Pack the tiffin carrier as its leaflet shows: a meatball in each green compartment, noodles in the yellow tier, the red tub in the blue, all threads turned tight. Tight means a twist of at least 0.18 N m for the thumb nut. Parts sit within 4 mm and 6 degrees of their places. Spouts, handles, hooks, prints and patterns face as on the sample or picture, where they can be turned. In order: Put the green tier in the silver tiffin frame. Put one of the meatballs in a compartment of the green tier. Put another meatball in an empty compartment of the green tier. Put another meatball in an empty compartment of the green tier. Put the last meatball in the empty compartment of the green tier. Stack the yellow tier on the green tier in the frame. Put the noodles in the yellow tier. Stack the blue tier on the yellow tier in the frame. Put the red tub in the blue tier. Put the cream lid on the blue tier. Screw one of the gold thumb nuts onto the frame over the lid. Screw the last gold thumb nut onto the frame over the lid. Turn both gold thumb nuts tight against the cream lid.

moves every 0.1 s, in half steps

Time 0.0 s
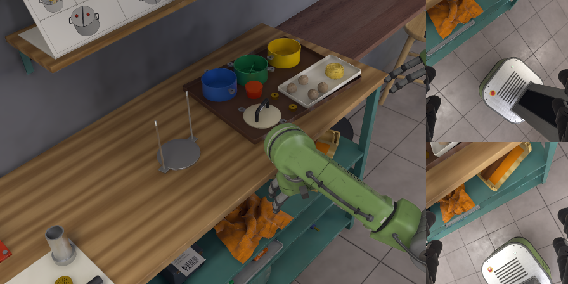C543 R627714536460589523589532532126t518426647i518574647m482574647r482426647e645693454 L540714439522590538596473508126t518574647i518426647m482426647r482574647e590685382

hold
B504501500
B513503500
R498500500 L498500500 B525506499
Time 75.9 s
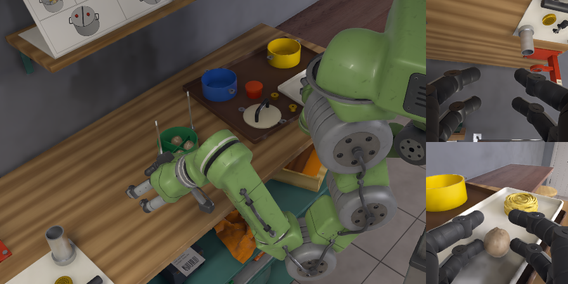C543 R572739579522518596597499477027t518478646i518521646m482523646r482476646e611705469 L457683419437567541446500416036t518526647i518474646m482474646r482526646e535708396

hold
hold
R502496500
R500482496
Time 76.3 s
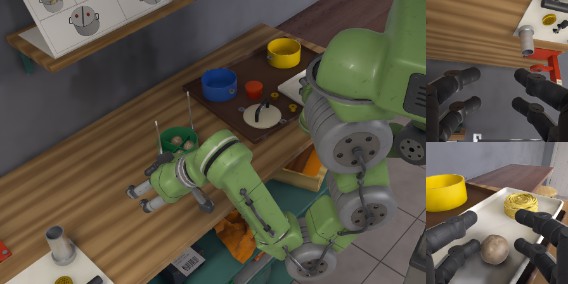C543 R572739579522518596597499477039t518472646i518527646m482528646r482472646e611705469 L457683419437567541446500416036t518526647i518474646m482474646r482526646e535708396

R498468490
R498462488
R500466488
R500478494
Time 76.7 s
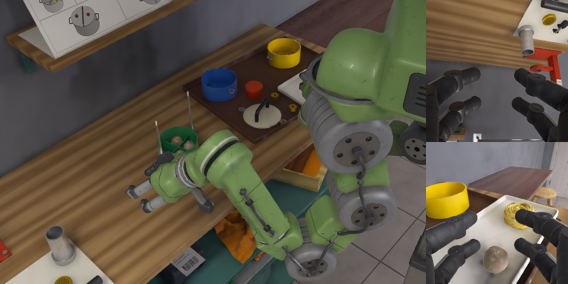C543 R571731577522518596597499478039t518472646i518527646m482528646r482472646e614703467 L457683419437567541446500416036t518526647i518474646m482474646r482526646e535708396

hold
hold
hold
hold
R504498512496506506500
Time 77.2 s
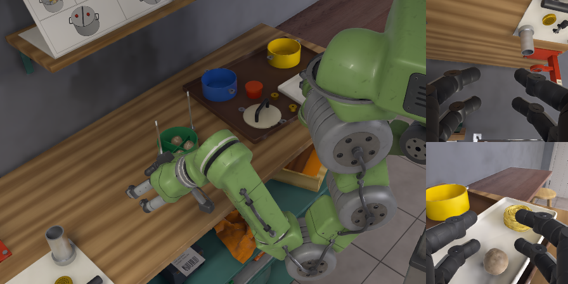C543 R571731577522518596597499477039t518472646i518527646m482528646r482472646e614703467 L457683419437567541446500416036t518526647i518474646m482474646r482526646e535708396

R505496522492510512500t500503500i500495500m500494499r500506499
R503494524485516518500t500501500i500500501m500499500r500501500
R500500500500500500500t500504499i500494499m500494499r500506499
Rt500509498i500488497m500488497r500512497
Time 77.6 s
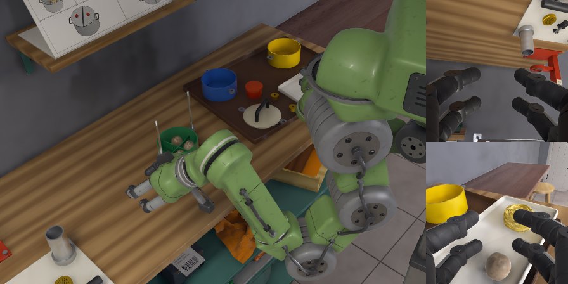C543 R571731579525522594597502474035t518474646i518525646m482525646r482475646e612703469 L457683419437567541446500416036t518526647i518474646m482474646r482526646e535708396

Rt500514496i500481493m500482494r500519494
Ri500485495r500515495
Rt500506498i500492497m500492497r500508497
Rt500490504i500514505m500513505r500486505
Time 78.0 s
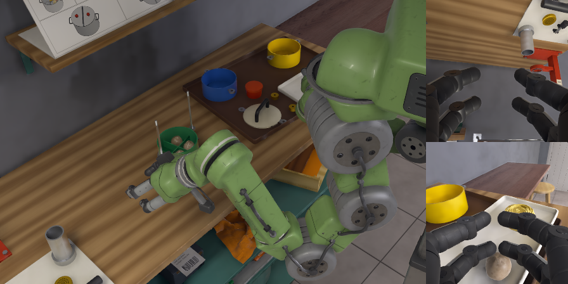C543 R571731579525522594597503474005t518487642i518508641m482508641r482492641e612703469 L457683419437567541446500416036t518526647i518474646m482474646r482526646e535708396

Rt500486504i500519506m500519506r500481506
hold
hold
R500498500
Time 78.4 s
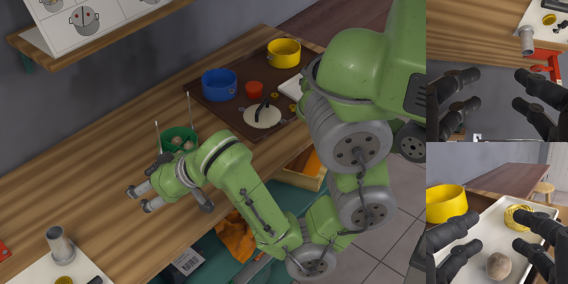C543 R571731579525522594597503474036t518474646i518526647m482526646r482474647e612703469 L457683419437567541446500416036t518526647i518474646m482474646r482526646e535708396

R486498512
R469496521498502502500
R465496523492508510500
R471496519483516518500
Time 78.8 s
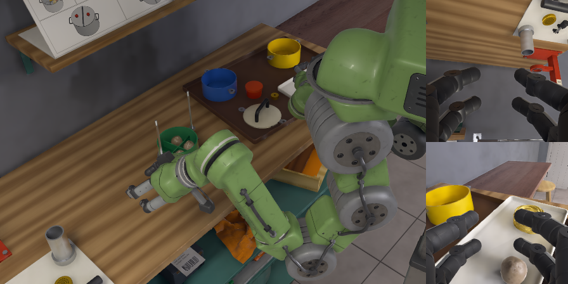C543 R566730583527525593596505472037t518473646i518527647m482527647r482473647e607704474 L458683419437567541446500416036t518526647i518474646m482474646r482526646e535708396

R482494511479522523500
R492494502475526527500
R498494498473526529500
R500494500473526529500
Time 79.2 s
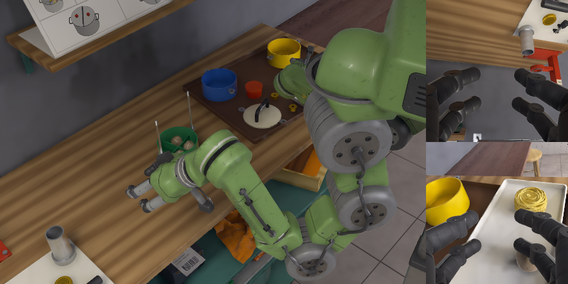C543 R564730584535546582587516454037t518473646i518527647m482527647r482473647e599702481 L457683419437567541446500416036t518526647i518474646m482474646r482526646e535708396

R500494500475526529500
R500494500475526529500
R502496500475526529500
R500496502473526527500
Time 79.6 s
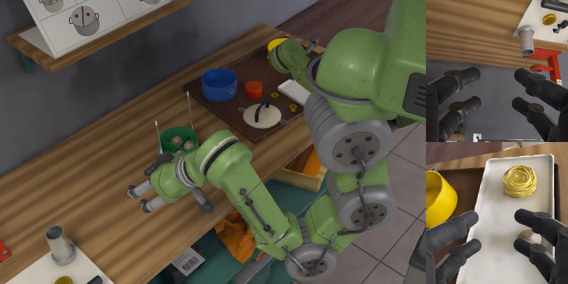C543 R564730583537567564572522435037t518473646i518527647m482527647r482473647e593699487 L457683419437567541446500416036t518526647i518474646m482474646r482526646e535708396

R500494502473526527500
R504496500475526529500
R506498496475528529500
R508498494475528527500
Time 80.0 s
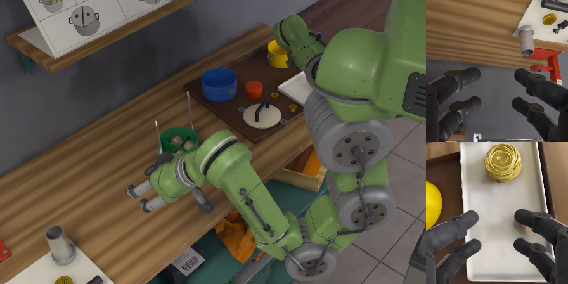C543 R564730583532585543553522418037t518473646i518527647m482527647r482473647e588695496 L457683419437567541446500416036t518526647i518474646m482474646r482526646e535708396

R508498492475526527500
R510500492475526529500
R510500490473526529500
R510500490475526529500
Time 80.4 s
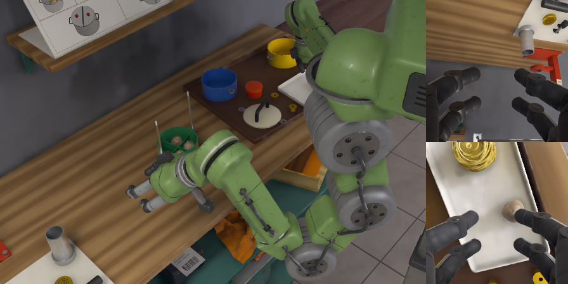C543 R565730581519596521532514406037t518473646i518527647m482527647r482473647e588691502 L457683419437567541446500416036t518526647i518474646m482474646r482526646e535708396

R510502490475524527500
R512502490477524525500
R510500492481518519500
R506498494488512514500
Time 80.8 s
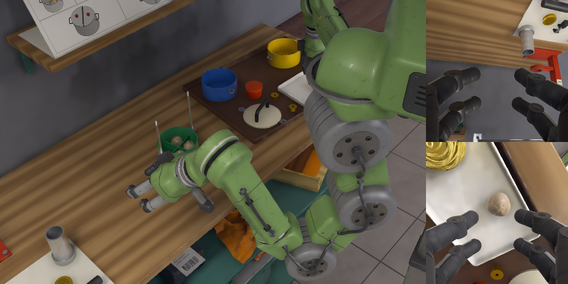C543 R567731578503600503514502401037t518473646i518527647m482527647r482473647e590689507 L457683419437567541446500416036t518526647i518474646m482474646r482526646e535708396

R502498496494506508500
hold
hold
hold
R502500498
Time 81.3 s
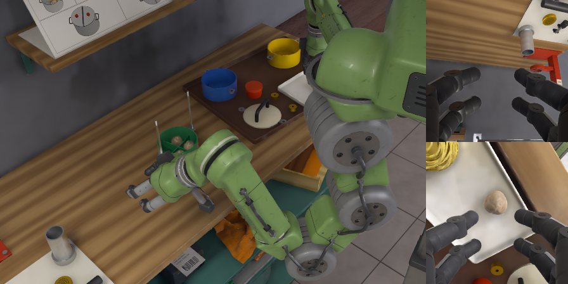C543 R567731578500600500512500401037t518473646i518527647m482527647r482473647e591689508 L457683419437567541446500416036t518526647i518474646m482474646r482526646e535708396

R502500496
R502500496
hold
R502500498
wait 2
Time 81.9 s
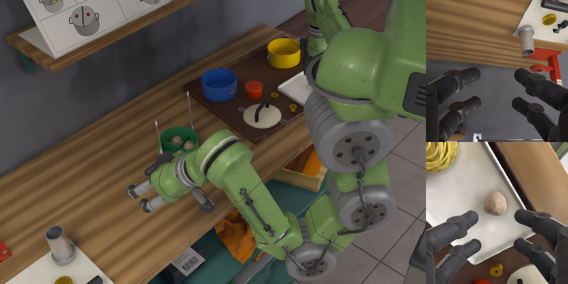C543 R567731578500600500512500401037t518473646i518527647m482527647r482473647e591689507 L457683419437567541446500416036t518526647i518474646m482474646r482526646e535708396

R500512500
R500526500
R502534498
R502536498
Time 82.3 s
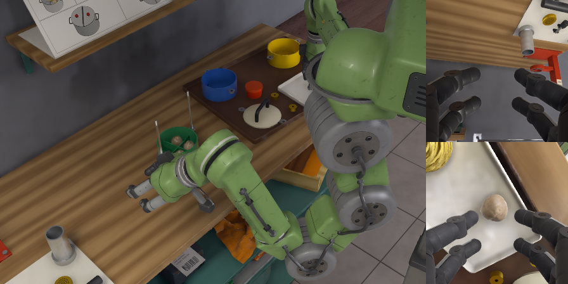C543 R567737578500600500512500401037t518473646i518527647m482527647r482473647e591691507 L457683419437567541446500416036t518526647i518474646m482474646r482526646e535708396

R502528500
R500518500
R500508498
hold
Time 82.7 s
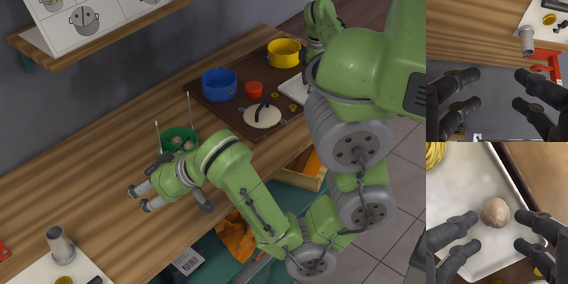C543 R567741578500600500512500401037t518473646i518527647m482527647r482473647e591694507 L457683419437567541446500416036t518526647i518474646m482474646r482526646e535708396

hold
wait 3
R500496498
hold
hold
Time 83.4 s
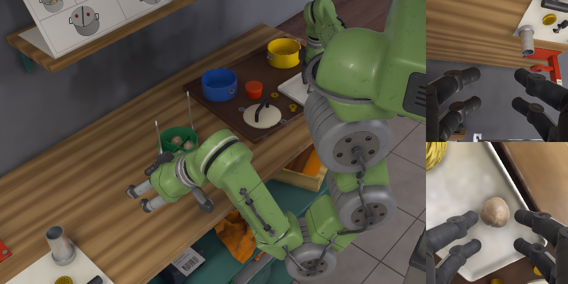C543 R566741578500600500512500401037t518473646i518527647m482527647r482473647e591694507 L457683419437567541446500416036t518526647i518474646m482474646r482526646e535708396

hold
Rt500505500i500494500m500494500r500506500
Rt500510500i500489500m500489500r500511500
Rt500511500i500488500m500488500r500512500
Rt500502500i500496499m500496499r500504499
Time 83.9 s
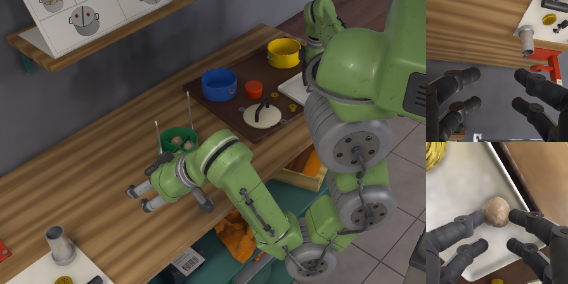C543 R566740578500600500512500401024t518480647i518520648m482517647r482483647e591694507 L457683419437567541446500416036t518526647i518474646m482474646r482526646e535708396

Rt500500499i500497498m500499499r500501499
hold
R500490498t500505499i500495499m500497500r500503500
R494472496500496500500m500497500
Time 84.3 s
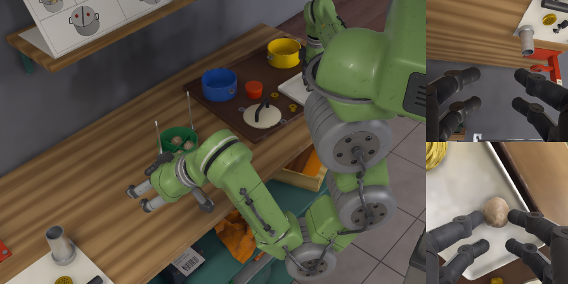C543 R566739578500600500512500401024t518480646i518519646m482516646r482484646e591693507 L457683419437567541446500416036t518526647i518474646m482474646r482526646e535708396

R476456485500480500500
R453446471500454500500r500501499
R433446458500436500500
R421452452500430500500
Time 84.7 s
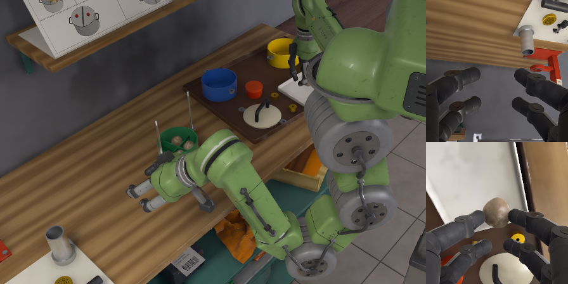C543 R555729571500600500546500411023t518481647i518520647m482515646r482486645e588688505 L458683419437567540446500416036t518526647i518474646m482474646r482526646e535708396

R417456450500428500500
R415456450500426500500
R415456450498426502500
R417458450498426502500
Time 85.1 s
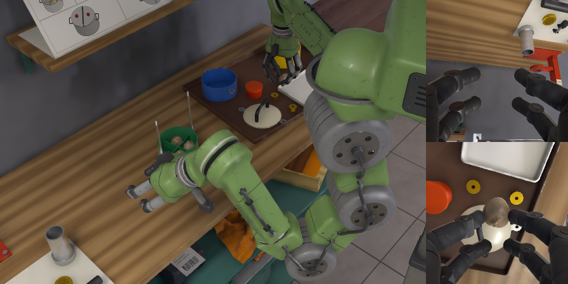C543 R537720561500600500585500448023t518481647i518520647m482515646r482486645e583680503 L457683419437567540446500416036t518526647i518474646m482474646r482526646e535708396

R417458450500426502500
R417456448500428502500
R415456448500428500500
R415456450500426500500
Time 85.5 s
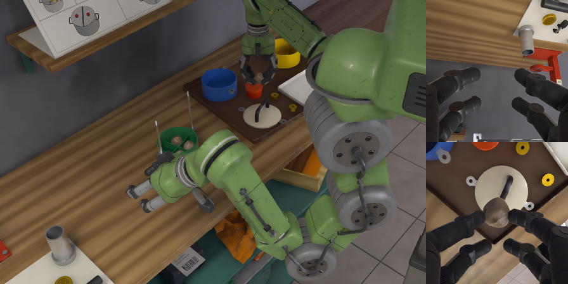C543 R519711550501600501600499499022t518481647i518519647m482515646r482486645e575672502 L457683419437567540446500416036t518526647i518474646m482474646r482526646e535708396

R417456452500426502500
R417456452498428502500
R417456450498428502500
R417456450500426502500
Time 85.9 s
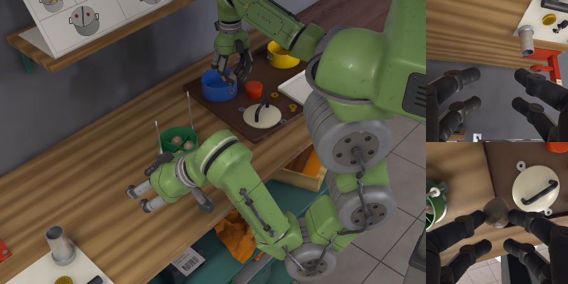C543 R501702539501600500586500551022t518481647i518519647m482515646r482486645e565662501 L457683419437567540446500416036t518526647i518474646m482474646r482526646e535708396

R417456450500426502500
R417456450500426502500
R415460448500428502500e436462494
R415466448500428502500e430472494
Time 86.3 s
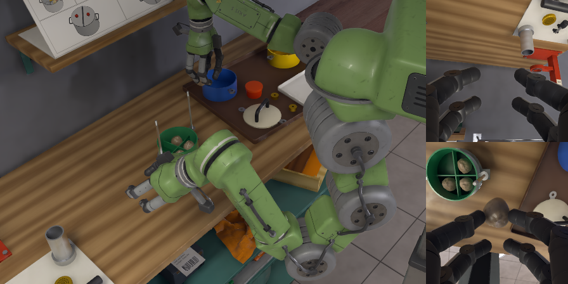C543 R482693528501600500547499588022t518481647i518519647m482515646r482486645e552652500 L457683419437567540446500416036t518526647i518474646m482474646r482526646e535708396

R413476449500428502500e430474492
R411488447500426502500e428478490
R417512452500428502500e432494488
R427542458500434502500
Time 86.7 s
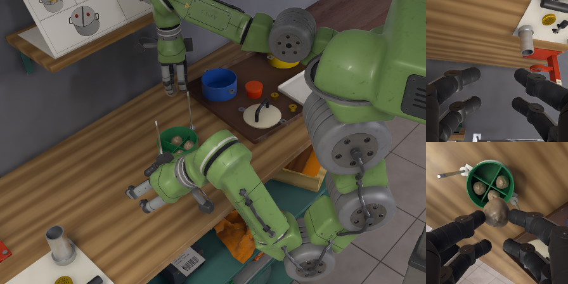C543 R464693517502600500495500600022t518481647i518519647m482515646r482486645e537647497 L457683419437567540446500416036t518526647i518474646m482474646r482526646e535708396

R447572468500452504500
R470592483500476504500
R490604494
R500604502
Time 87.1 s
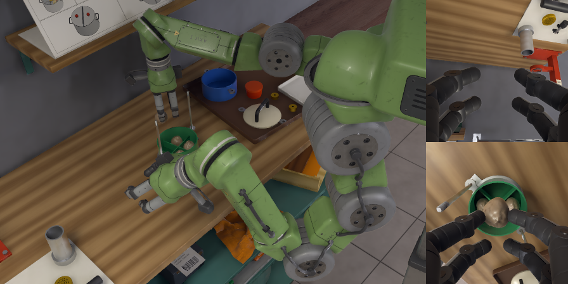C543 R457713513501600501478500598022t518481647i518519647m482515646r482486645e532655495 L457683419437567541446500416036t518526647i518474646m482474646r482526646e535708396

R504592504
R506570504e504530502
R506542504e504514502
Re502508502
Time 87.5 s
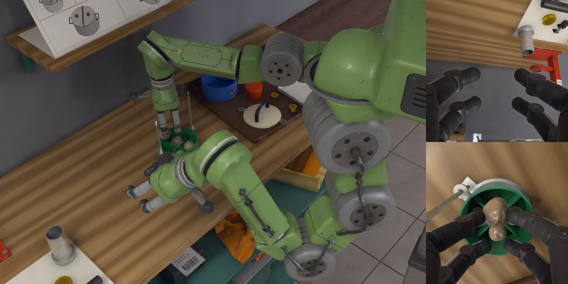C543 R457725514501600500479500598022t518481647i518519647m482515646r482486645e532662495 L457683419437567541446500416036t518526647i518474646m482474646r482526646e535708396

R504502500
hold
hold
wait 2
R504500504
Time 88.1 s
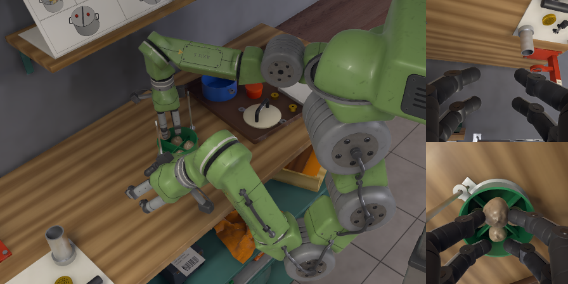C543 R457725514500600501479500598022t518481647i518519647m482515646r482486645e533663495 L457683419437567541446500416036t518526647i518474646m482474646r482526646e535708396

hold
R504498502
hold
hold
R504512498
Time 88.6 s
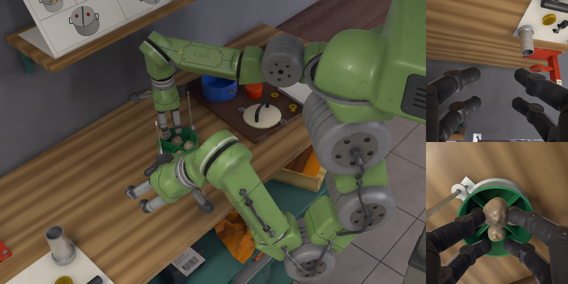C543 R457725514500600501479500598022t518481647i518519647m482515646r482486645e533663496 L457683419437567541446500416036t518526647i518474646m482474646r482526646e535708396

R504526498
R504536498498500500500
R502536500
R502536500
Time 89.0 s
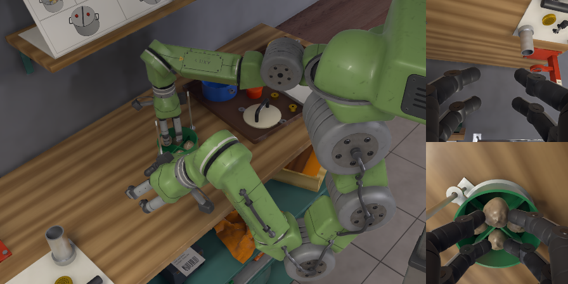C543 R457733514500600500479500598022t518481647i518519647m482515646r482486645e532665496 L457683419437567541446500416036t518526647i518474646m482474646r482526646e535708396

R502532500
R502524500
R504514500
R504506500
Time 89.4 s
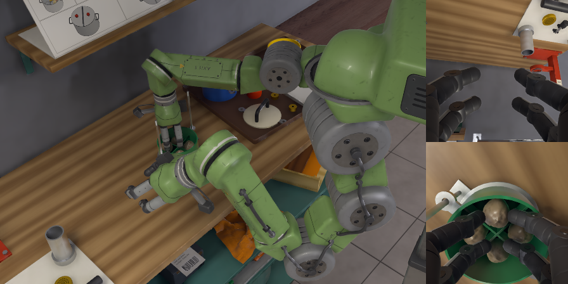C543 R457738514500600500479500598022t518481647i518519647m482515646r482486645e532667496 L457683419437567541446500416036t518526647i518474646m482474646r482526646e535708396

hold
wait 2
Rt500502499i500498499
Rt500501500i500501500
Rt500499500m500501500r500499500
